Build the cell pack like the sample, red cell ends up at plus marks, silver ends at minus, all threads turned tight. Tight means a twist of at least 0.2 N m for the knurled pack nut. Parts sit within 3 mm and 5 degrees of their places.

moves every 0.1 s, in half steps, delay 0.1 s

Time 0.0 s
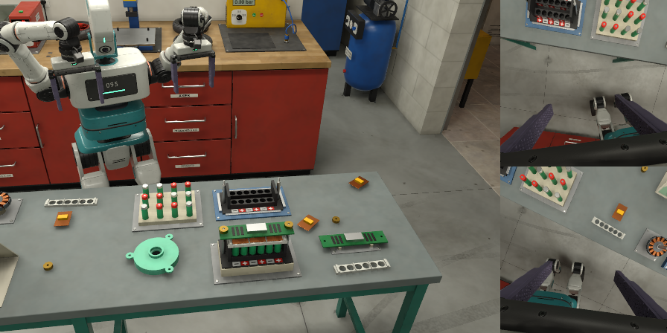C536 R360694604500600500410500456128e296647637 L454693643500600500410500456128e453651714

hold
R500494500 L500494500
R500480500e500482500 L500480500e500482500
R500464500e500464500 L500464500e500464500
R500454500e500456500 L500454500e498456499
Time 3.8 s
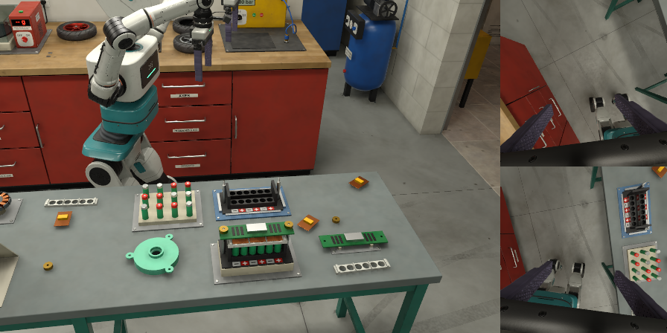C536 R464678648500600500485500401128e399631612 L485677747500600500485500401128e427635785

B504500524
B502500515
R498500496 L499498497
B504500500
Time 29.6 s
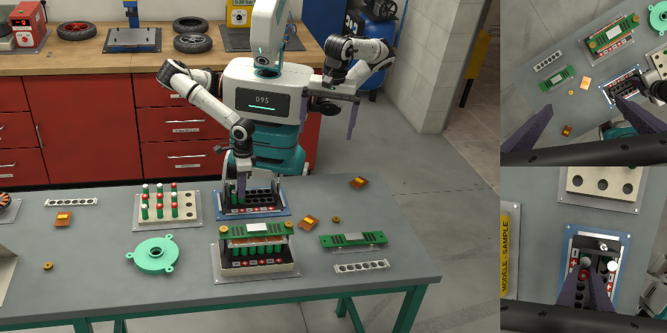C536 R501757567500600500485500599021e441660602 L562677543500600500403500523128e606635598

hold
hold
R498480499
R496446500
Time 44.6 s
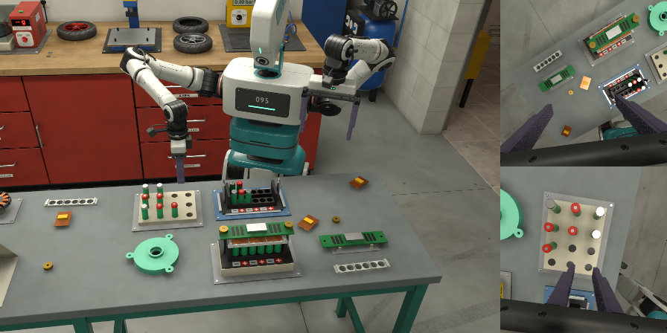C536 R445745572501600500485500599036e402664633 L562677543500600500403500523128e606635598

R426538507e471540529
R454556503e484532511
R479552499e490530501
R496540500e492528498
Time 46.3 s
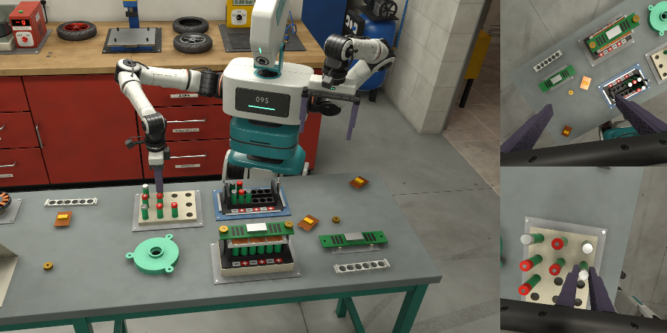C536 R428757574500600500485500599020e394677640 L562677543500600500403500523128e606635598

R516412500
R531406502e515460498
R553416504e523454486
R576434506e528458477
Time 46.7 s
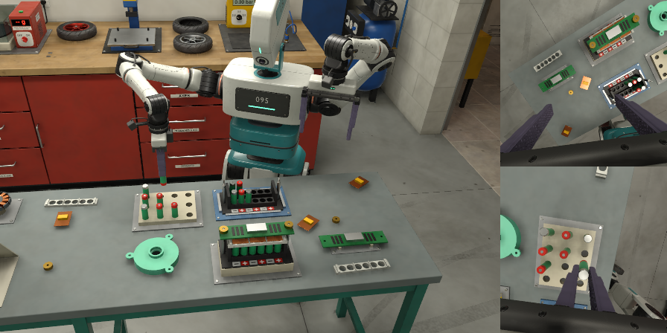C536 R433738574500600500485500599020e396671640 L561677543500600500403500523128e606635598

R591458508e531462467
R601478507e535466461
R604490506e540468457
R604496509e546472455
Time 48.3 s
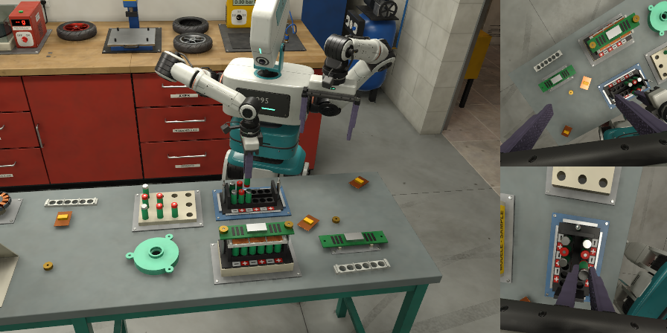C536 R506747580500600500485500599020e439655606 L562677543500600500403500523128e606635598

R498522499
hold
hold
hold
R500504500
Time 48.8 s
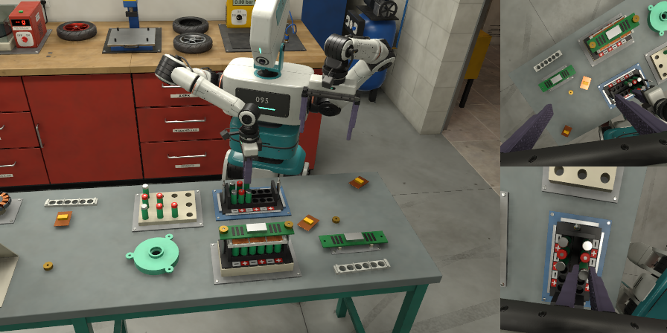C536 R506751580500600500485500599020e439657605 L562677543500600500403500523128e606635598

R500512500
R500522500
R500528500
R500526500
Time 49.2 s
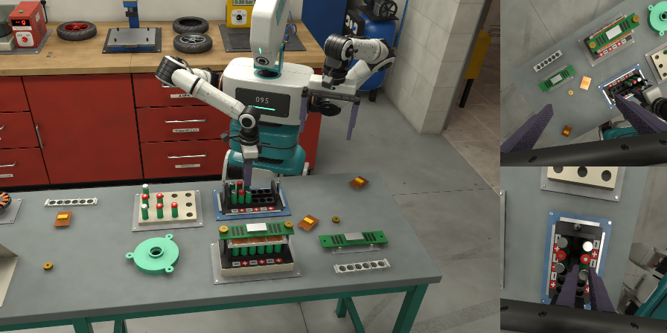C536 R506754580500600500485500599020e440658604 L562677543500600500403500523128e606635598

R500518500
hold
hold
R500502500500500500516
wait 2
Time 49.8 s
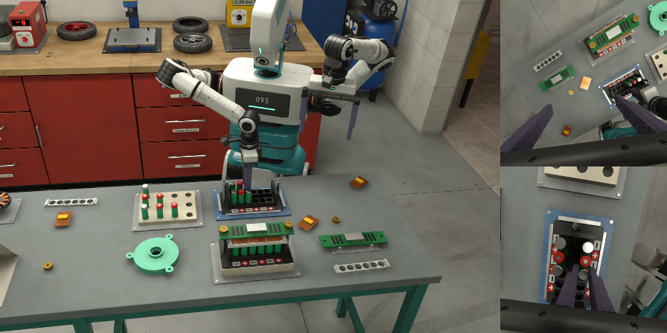C536 R506757580500600500485500599020e440660602 L562677543500600500403500523128e606635598

hold
hold
hold
R500494500
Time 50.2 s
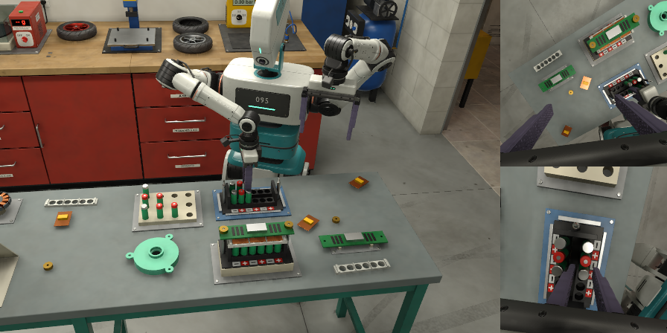C536 R506758580500600500485500599036e440660602 L562677543500600500403500523128e606635598

R498464499
R491434495
R472424485
R447430475e459480534
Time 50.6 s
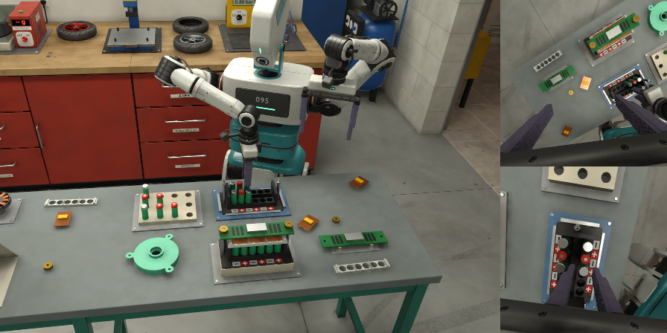C536 R505750580500600500485500599036e438657605 L562677543500600500403500523128e606635598

R425456462e451494531
R413486455
R407502453
R405506452
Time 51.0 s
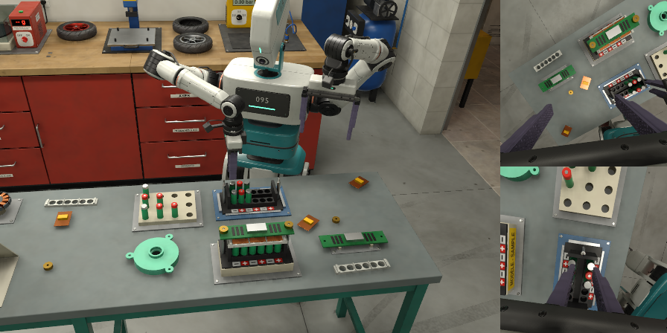C536 R490740572500600500485500599036e427656611 L562677543500600500403500523128e606635598

R405508452
R406508450
R406508450e474518512
R407508453e478516510
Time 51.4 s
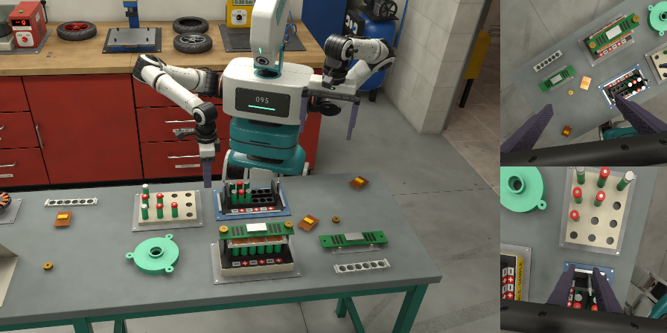C536 R469741561500600500485500599036e417663615 L562677543500600500403500523128e606635598

R410516452e481522505
R416530457
R441550469
R466566482
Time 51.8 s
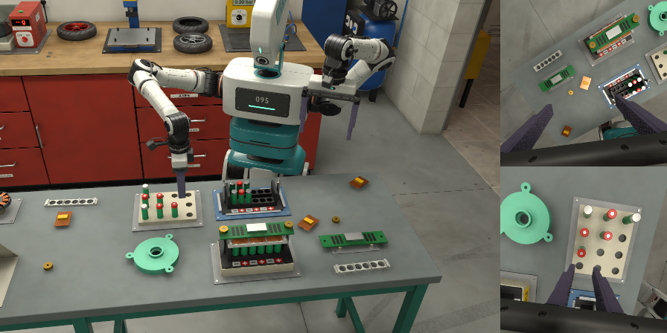C536 R449745551500600500485500599036e413668616 L562677543500600500403500523128e606635598

R486560492
R495542497
R500522500
hold
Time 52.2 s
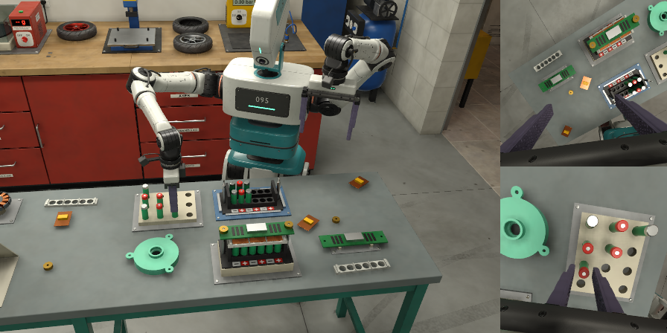C536 R444758548500600500485500599036e411674614 L562677543500600500403500523128e606635598

hold
hold
R500500500500500500476
hold
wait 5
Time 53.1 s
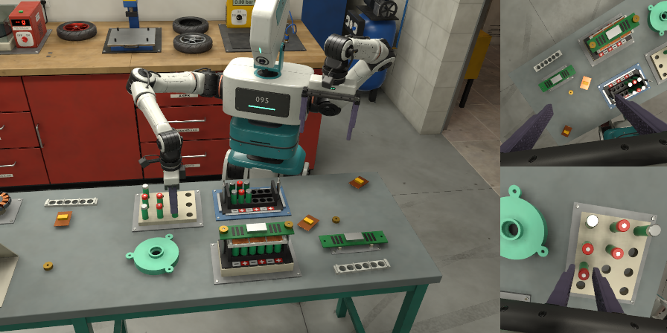C536 R444759548500600500485500599035e411675614 L562677543500600500403500523128e606635598

hold
hold
hold
R502482501
R503452502
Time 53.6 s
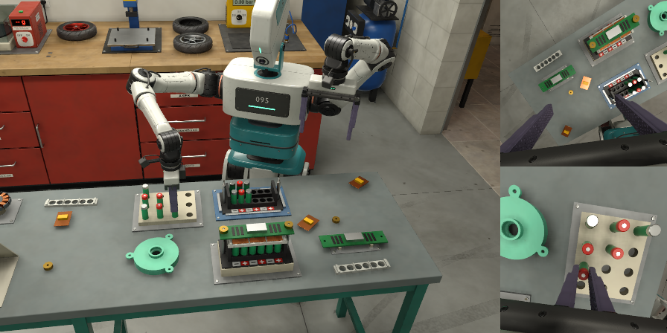C536 R444758548500600500485500599020e411675614 L562677543500600500403500523128e606635598

R516430505
R540422510e519458504
R566436519e527458498
R583460525e528468491
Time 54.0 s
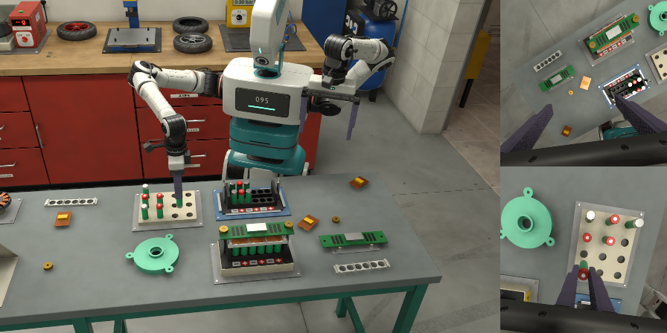C536 R450743550500600500485500599020e413668615 L561677543500600500403500523128e606635598

R594478526e533476485
R598484527e537478481
R597486528e542478481
R597484528e545478480
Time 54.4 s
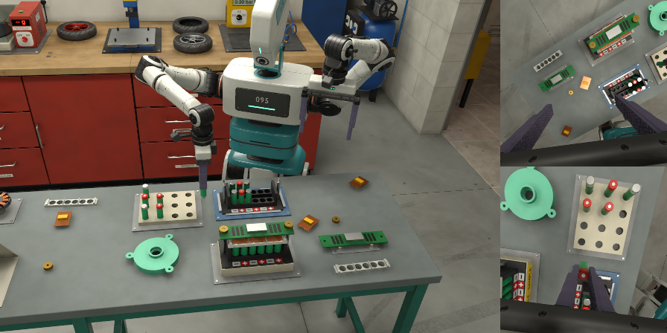C536 R471738556499600500485500599020e421662612 L562677543500600500403500523128e606635598

R597486528e550480479
R597486528e555480479
R597486528e558482481
R597484526e562482482
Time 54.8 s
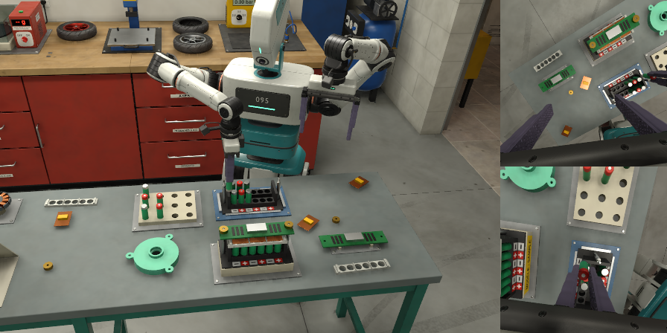C536 R493735563499600500485500599020e432657608 L562677543500600500403500523128e606635598

R592498525e561488481
R583520525e557500479
R558546516e543512479
R526566507
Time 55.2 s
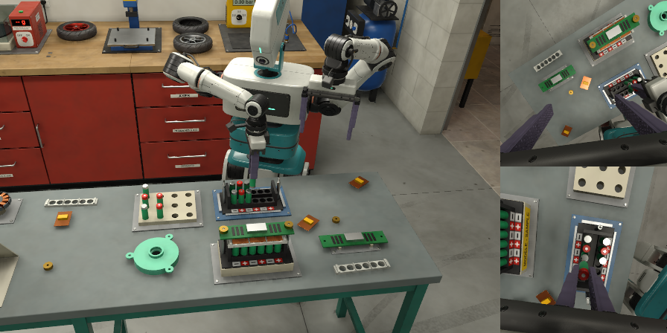C536 R512737568499600500485500599020e446654604 L562677543500600500403500523128e606635598

R504566500
R498550499
R500530500
hold
